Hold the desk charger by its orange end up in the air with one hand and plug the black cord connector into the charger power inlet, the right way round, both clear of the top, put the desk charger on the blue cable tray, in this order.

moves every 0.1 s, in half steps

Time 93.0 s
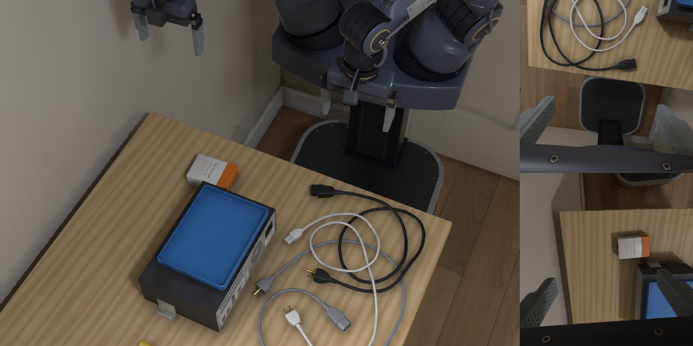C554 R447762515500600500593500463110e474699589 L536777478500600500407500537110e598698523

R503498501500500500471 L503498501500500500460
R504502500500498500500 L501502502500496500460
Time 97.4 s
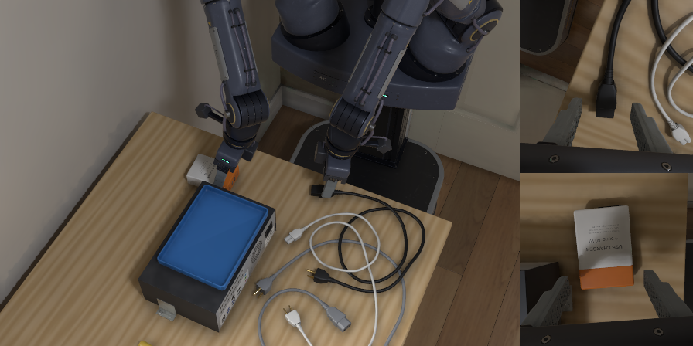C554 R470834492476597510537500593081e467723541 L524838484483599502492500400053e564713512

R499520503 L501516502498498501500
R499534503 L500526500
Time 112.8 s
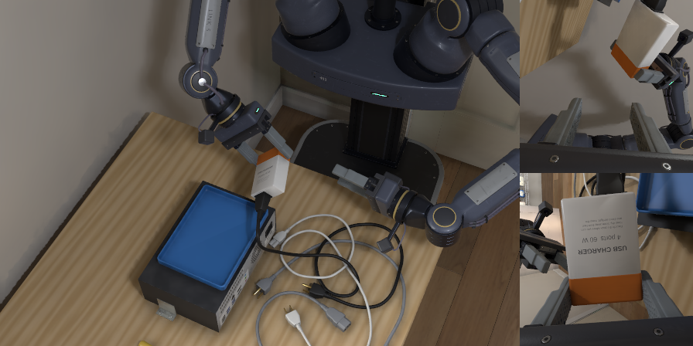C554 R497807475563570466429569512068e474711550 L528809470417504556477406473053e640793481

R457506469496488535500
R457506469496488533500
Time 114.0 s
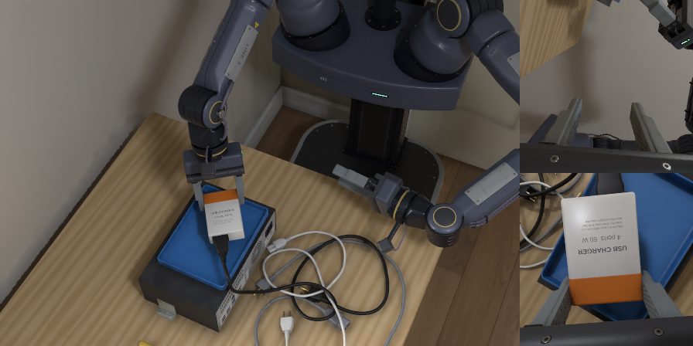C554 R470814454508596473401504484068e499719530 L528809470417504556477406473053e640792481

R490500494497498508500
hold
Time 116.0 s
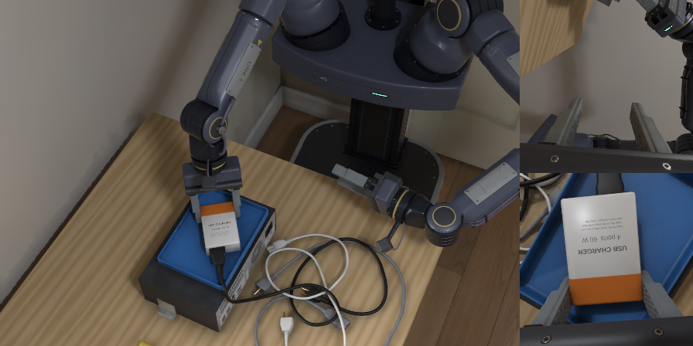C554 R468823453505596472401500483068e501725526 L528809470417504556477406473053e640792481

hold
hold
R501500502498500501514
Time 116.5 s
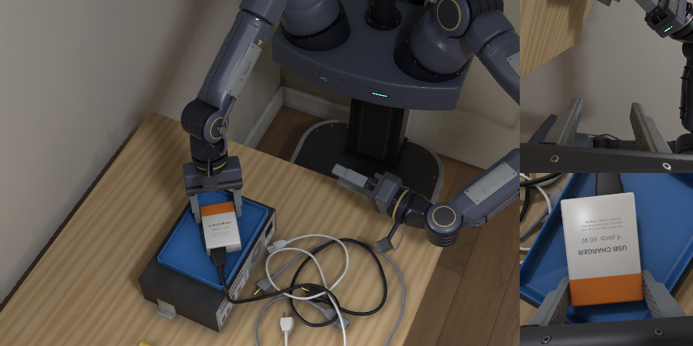C554 R468823453505596472401500483079e501725526 L528809470417504556477406473053e640792481

hold
hold
hold
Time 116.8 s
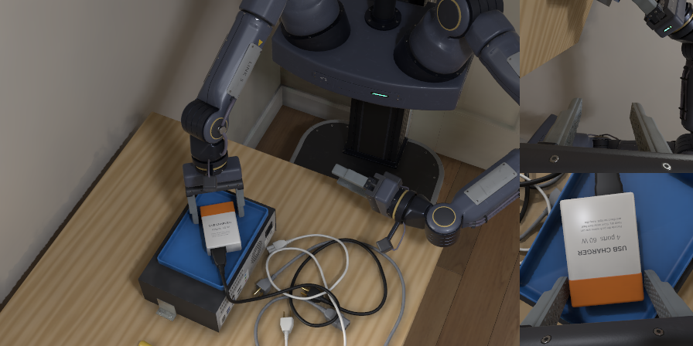C554 R468823453505596472401500483082e501725526 L528809470417504556477406473053e640792481

R499490503
R499478503
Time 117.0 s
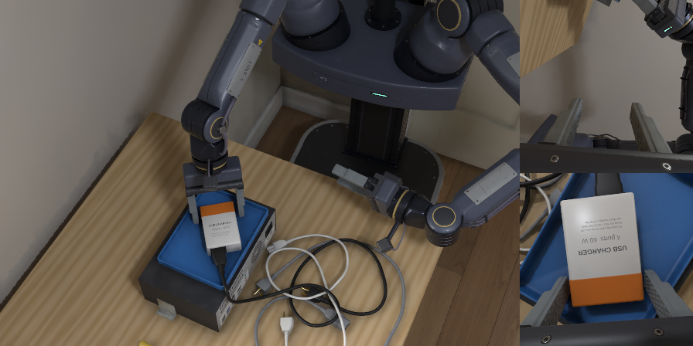C554 R468822453505596472401500483082e501724526 L528809470417504556477406473053e640792481

R499458503
R499438503
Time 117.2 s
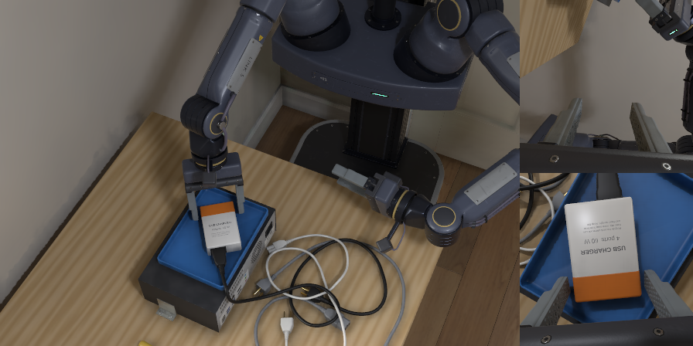C554 R468818453505596472401500483082e502722527 L528809470417504556477406473053e640792481

R497428504e518482514
R500424504e519484513
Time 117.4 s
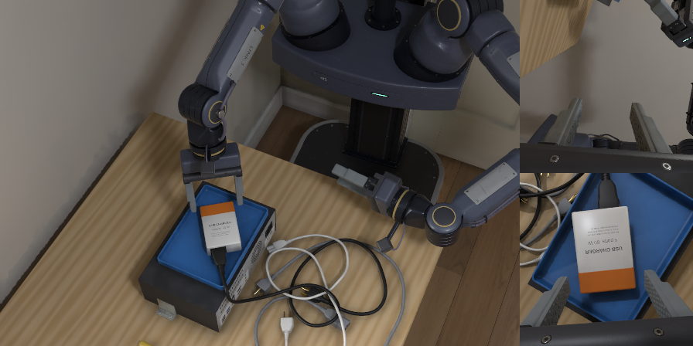C554 R468810453505596471401500483082e503720530 L528809470417504556477406473053e640792481

R500434504e510486513
R498450505
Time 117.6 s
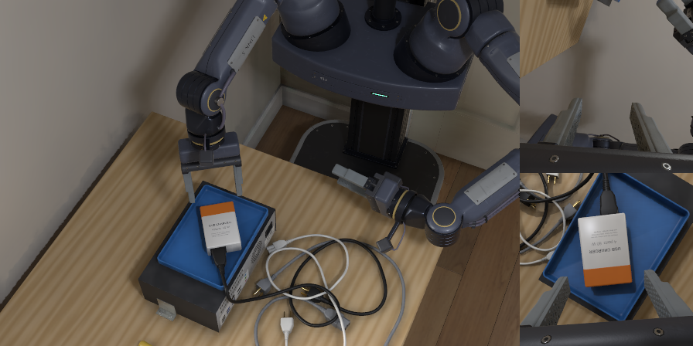C554 R468803454505596472401500483082e505718532 L528809470417504556477406473053e640793481

R500470504
R499488503
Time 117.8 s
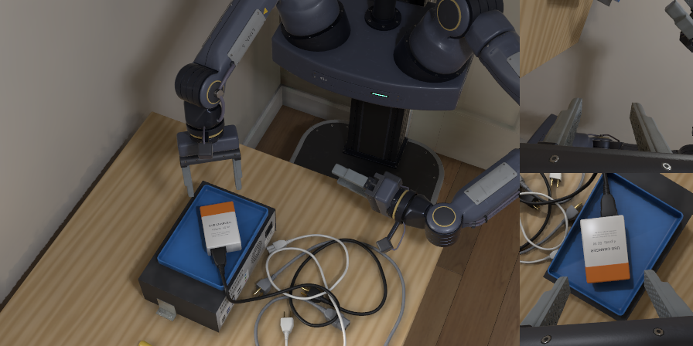C554 R468800454505596472401500483082e505717533 L528809470417504556477406473053e640793481

hold
hold
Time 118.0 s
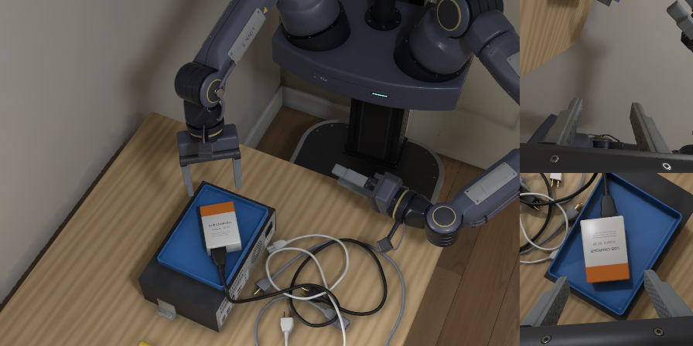C554 R468799454505596472401500483082e505717533 L528809470417504556477406473053e640793481

hold
hold
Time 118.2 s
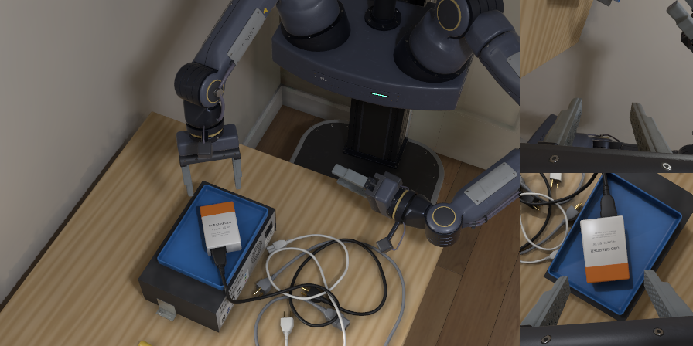C554 R468799454505596472401500483082e505717533 L528809470417504556477406473053e640793481

hold
hold
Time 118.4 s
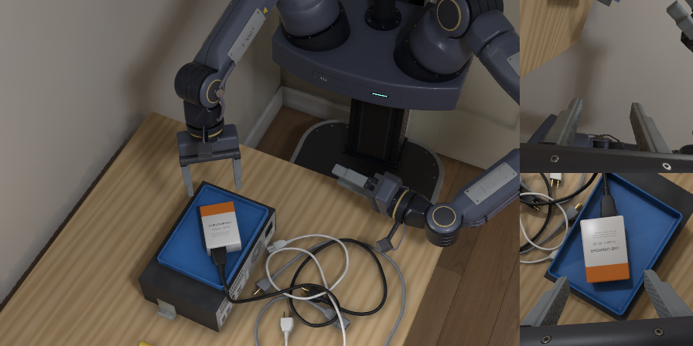C554 R468799454505596472401500483082e505717533 L528809470417504556477406473053e640793481

hold
hold
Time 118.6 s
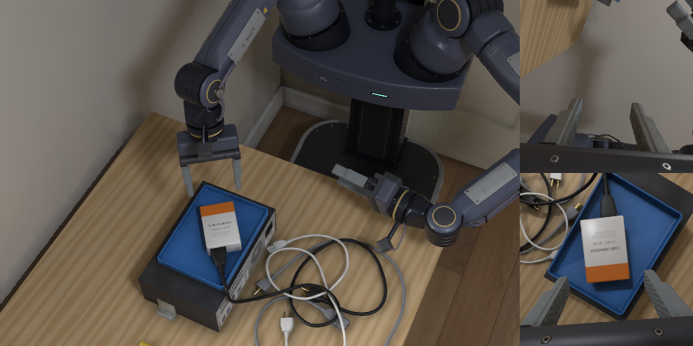C554 R468799454505596472401500483082e505717533 L528809470417504556477406473053e640793481

done
